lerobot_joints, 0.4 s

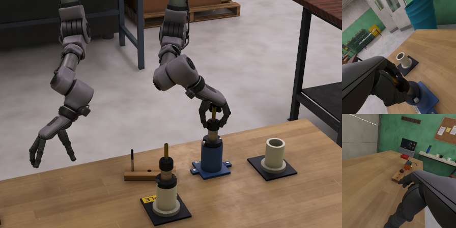R joints 10 -11 76 133 53 -97, 562 -152 125, 36 9 -93, 49 -86 10, 96, tips 15 -12 123, 26 105 124, 5 106 125, -16 106 122, -40 102 103. L joints 5 -6 86 -42 -99 101, 396 335 182, 0 0 -100, 24 -97 0, 35, tips 15 -22 124, 23 -72 125, 5 -72 124, -11 -40 65, -27 -38 59. Torso joints 743. Camera 2002 294 1112, -87 -5 -49, -6 100 0
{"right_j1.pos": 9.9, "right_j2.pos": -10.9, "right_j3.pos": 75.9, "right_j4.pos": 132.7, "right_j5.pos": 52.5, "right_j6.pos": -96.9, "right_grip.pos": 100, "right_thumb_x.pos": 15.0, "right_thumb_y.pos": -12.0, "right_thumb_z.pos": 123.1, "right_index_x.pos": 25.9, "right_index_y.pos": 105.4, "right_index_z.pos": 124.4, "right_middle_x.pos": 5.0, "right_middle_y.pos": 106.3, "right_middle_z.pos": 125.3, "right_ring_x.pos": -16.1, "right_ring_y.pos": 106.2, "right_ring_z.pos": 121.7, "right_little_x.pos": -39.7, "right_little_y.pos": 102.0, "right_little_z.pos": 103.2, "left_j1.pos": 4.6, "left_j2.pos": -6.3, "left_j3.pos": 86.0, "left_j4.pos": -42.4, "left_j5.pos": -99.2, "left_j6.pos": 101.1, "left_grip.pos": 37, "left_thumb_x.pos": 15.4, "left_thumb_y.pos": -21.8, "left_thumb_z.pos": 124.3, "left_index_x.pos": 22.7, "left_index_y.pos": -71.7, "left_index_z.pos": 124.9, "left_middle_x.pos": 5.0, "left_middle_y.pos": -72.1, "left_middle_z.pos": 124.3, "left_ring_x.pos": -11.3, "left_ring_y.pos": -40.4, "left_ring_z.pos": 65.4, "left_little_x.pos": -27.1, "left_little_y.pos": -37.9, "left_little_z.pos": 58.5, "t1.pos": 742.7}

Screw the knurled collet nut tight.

{"right_j1.pos": 9.9, "right_j2.pos": -11.0, "right_j3.pos": 75.9, "right_j4.pos": 132.7, "right_j5.pos": 52.5, "right_j6.pos": -96.9, "right_grip.pos": 100, "right_thumb_x.pos": 15.0, "right_thumb_y.pos": -12.0, "right_thumb_z.pos": 123.1, "right_index_x.pos": 25.9, "right_index_y.pos": 105.4, "right_index_z.pos": 124.4, "right_middle_x.pos": 5.0, "right_middle_y.pos": 106.3, "right_middle_z.pos": 125.3, "right_ring_x.pos": -16.1, "right_ring_y.pos": 106.2, "right_ring_z.pos": 121.8, "right_little_x.pos": -39.7, "right_little_y.pos": 102.0, "right_little_z.pos": 103.2, "left_j1.pos": -5.3, "left_j2.pos": -5.3, "left_j3.pos": 97.3, "left_j4.pos": -40.1, "left_j5.pos": -79.2, "left_j6.pos": 72.0, "left_grip.pos": 20, "left_thumb_x.pos": 17.5, "left_thumb_y.pos": -48.0, "left_thumb_z.pos": 117.0, "left_index_x.pos": 21.7, "left_index_y.pos": -57.0, "left_index_z.pos": 121.9, "left_middle_x.pos": 5.0, "left_middle_y.pos": -59.4, "left_middle_z.pos": 121.2, "left_ring_x.pos": -11.4, "left_ring_y.pos": -40.4, "left_ring_z.pos": 61.2, "left_little_x.pos": -27.2, "left_little_y.pos": -37.9, "left_little_z.pos": 54.5, "t1.pos": 742.7}
